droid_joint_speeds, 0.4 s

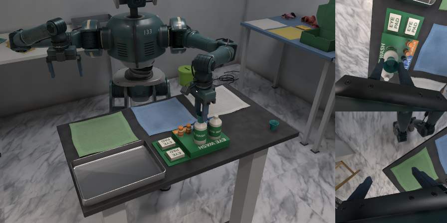R joints 103 79 -72 132 -66 110 -122, 290 -301 1025, 0 1 -100, 0 100 1, 110. L joints 92 35 -80 69 -92 101 -36, 571 244 962, 0 0 -100, -94 -35 0, 38. Torso joints 325. Base. Camera 1494 45 1575, -84 6 -54, 8 100 -1

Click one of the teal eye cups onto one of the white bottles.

[0.00, 0.00, 0.00, 0.00, 0.00, 0.00, 0.00, 0.00, -0.02, 0.00, -0.01, 0.00, -0.01, -0.02, 0.00, 0.74, 0.000, 0.000, 0.000, 0.000]
